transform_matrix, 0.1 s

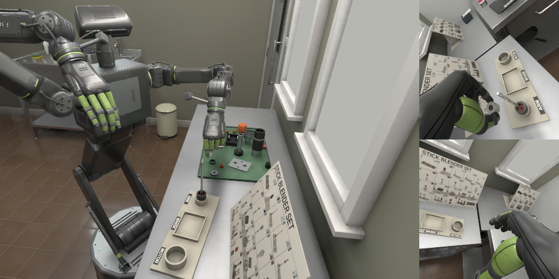R 392 -244 443, 0 0 -100, 100 0 0, 96, tips 15 -12 123, 21 106 124, 4 106 125, -13 107 122, -28 104 102. L 498 61 236, -3 1 -100, -57 82 2, 9, tips 15 -29 124, 15 -62 125, 7 -45 63, -10 -43 56, -22 -41 51. Base. Camera 953 -516 721, -53 68 -51, 78 63 3
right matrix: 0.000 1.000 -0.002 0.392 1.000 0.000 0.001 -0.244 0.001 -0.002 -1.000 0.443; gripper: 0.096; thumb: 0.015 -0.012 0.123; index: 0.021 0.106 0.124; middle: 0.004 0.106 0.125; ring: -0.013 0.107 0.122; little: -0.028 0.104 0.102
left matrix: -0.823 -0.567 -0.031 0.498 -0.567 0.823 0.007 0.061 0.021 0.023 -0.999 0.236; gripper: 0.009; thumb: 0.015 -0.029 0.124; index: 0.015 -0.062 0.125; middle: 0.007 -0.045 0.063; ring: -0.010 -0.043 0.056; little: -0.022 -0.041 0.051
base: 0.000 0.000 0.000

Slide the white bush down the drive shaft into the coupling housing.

right matrix: 0.000 1.000 -0.001 0.392 1.000 0.000 0.000 -0.245 0.000 -0.001 -1.000 0.442
left matrix: -0.865 -0.501 -0.031 0.498 -0.501 0.865 0.010 0.034 0.022 0.025 -0.999 0.245; gripper: 0.000; thumb: 0.016 -0.038 0.122; index: 0.017 -0.054 0.123; little: -0.021 -0.041 0.051
